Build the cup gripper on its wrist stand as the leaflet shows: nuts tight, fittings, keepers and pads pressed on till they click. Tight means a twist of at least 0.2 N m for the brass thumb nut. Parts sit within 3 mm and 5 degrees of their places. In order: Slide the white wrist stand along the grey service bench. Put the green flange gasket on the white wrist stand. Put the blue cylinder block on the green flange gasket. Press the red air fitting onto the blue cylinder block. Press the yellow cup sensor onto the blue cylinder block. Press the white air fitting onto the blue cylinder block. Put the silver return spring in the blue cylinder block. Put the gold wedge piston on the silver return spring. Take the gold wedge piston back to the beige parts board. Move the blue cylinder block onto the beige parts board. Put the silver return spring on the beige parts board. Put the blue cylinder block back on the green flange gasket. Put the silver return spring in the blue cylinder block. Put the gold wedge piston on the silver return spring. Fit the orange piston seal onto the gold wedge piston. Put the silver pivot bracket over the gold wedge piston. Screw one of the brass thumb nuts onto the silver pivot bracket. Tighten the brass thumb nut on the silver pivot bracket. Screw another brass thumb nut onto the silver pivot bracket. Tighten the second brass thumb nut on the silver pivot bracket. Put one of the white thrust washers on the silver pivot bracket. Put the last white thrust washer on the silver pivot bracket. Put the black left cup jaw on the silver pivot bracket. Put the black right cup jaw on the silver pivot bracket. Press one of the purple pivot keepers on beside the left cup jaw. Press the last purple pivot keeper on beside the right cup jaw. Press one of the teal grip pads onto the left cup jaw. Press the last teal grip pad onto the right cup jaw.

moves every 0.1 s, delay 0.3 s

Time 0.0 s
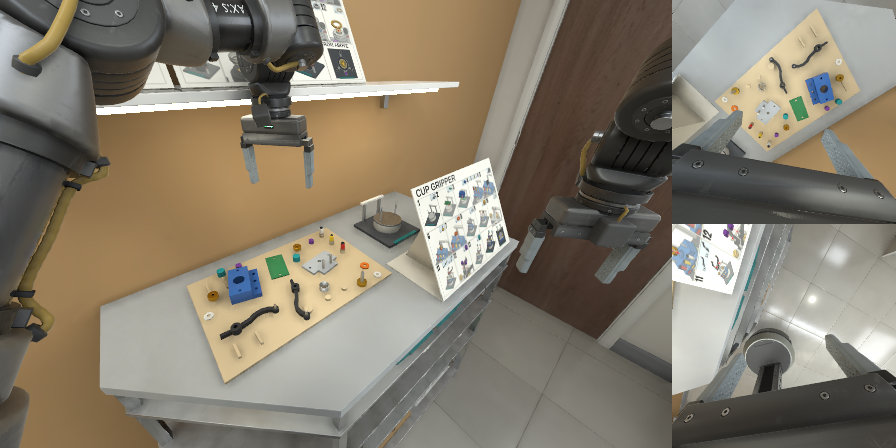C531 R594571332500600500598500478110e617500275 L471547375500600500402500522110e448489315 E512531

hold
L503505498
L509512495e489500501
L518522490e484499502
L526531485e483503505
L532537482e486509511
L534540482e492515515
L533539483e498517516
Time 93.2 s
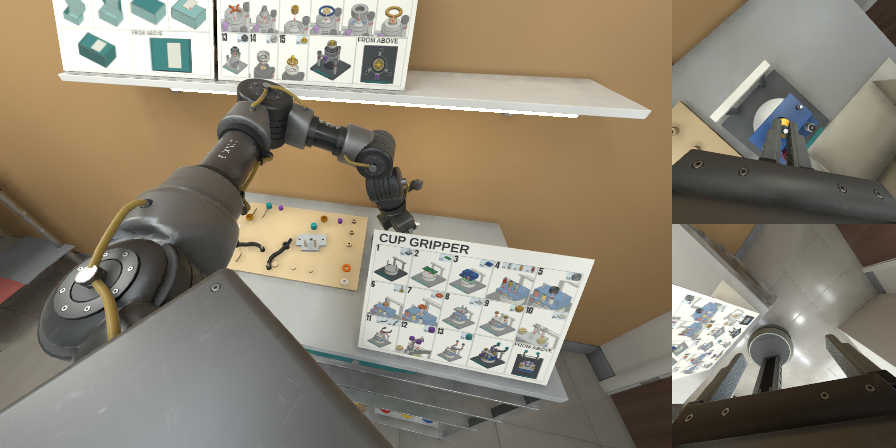C544 R633568269500600500572500430110e624497208 L549630376540591512534498406009e465544376 E544544

L499505500
L499505499
L500505499
L500505500
L500505500
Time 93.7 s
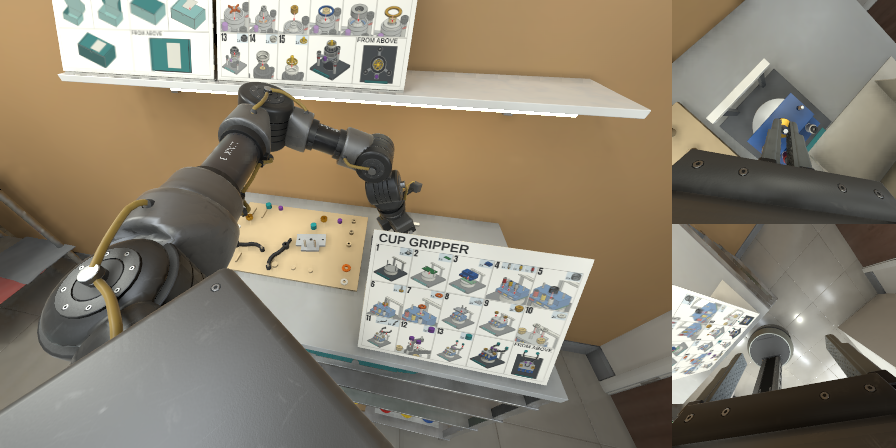C544 R633568269500600500572500430110e623497208 L549632377540591512534498406009e465545376 E544544

L500505500
L500506500e502501500
L500508500e502502500
L500509500e502504500
L501501501500500500500
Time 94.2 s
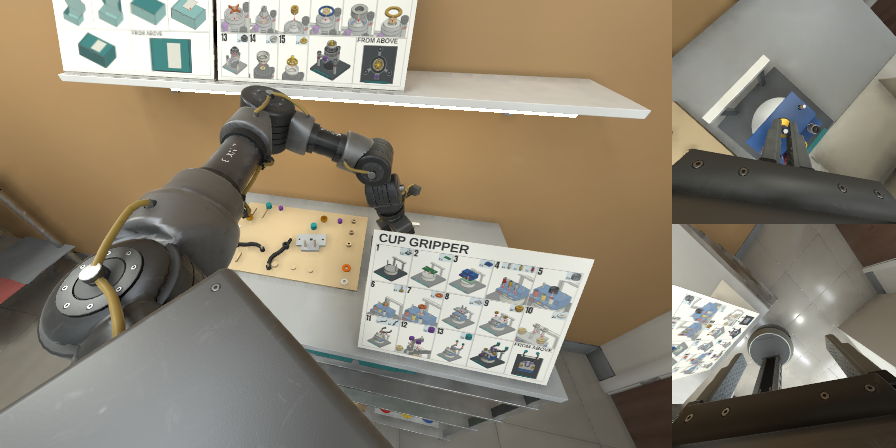C544 R633568269500600500572500430110e624497209 L549634377540591512534498406009e465547377 E544544

hold
hold
L499501499
hold
hold
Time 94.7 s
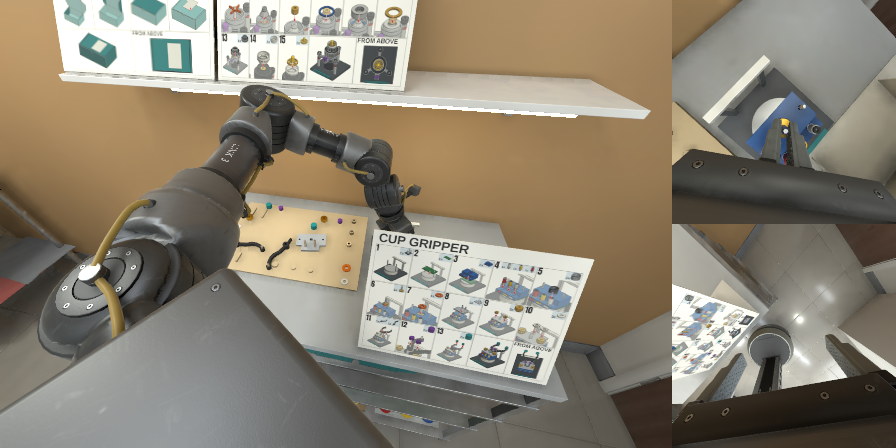C544 R633568269500600500572500430110e623497208 L549634377540591513534498406009e465546376 E544544

hold
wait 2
L499503500
L499505500
L499507500
L499509500
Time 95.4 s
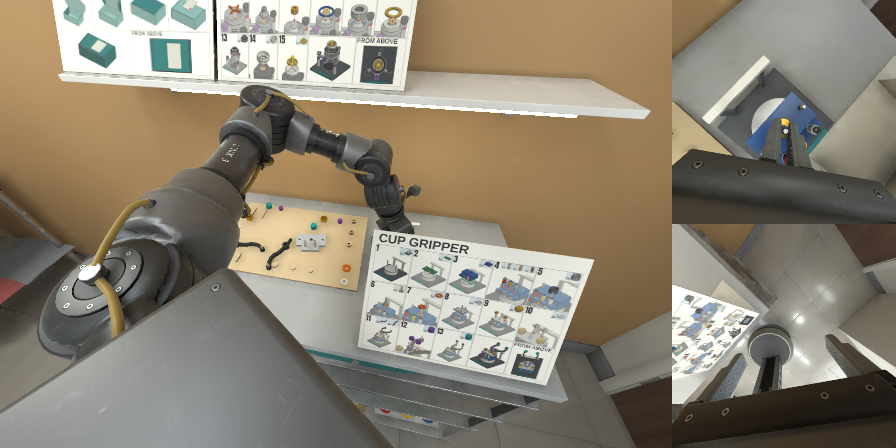C544 R633568269500600500572500430110e624497209 L549635377540591513534498406009e465546376 E544544

L499510500
L501501501500500500500
hold
hold
L500501501
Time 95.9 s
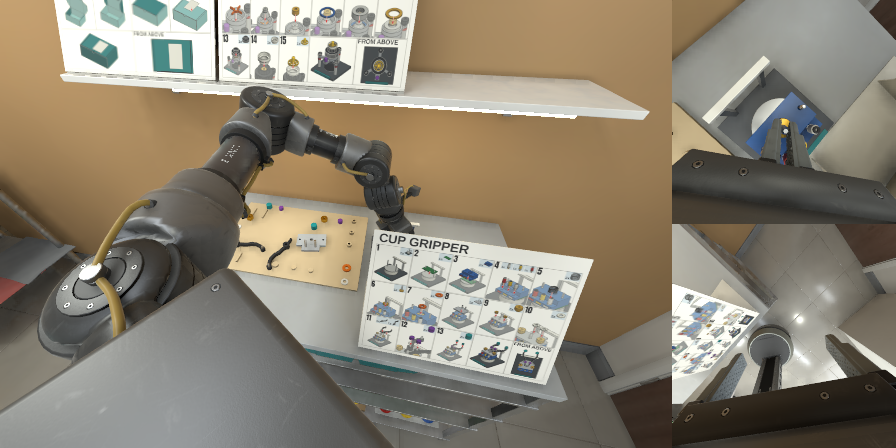C544 R633568269500600500572500430110e624497209 L549635377541590514534499406009e465547377 E544544

hold
hold
hold
L500497501
L500494501
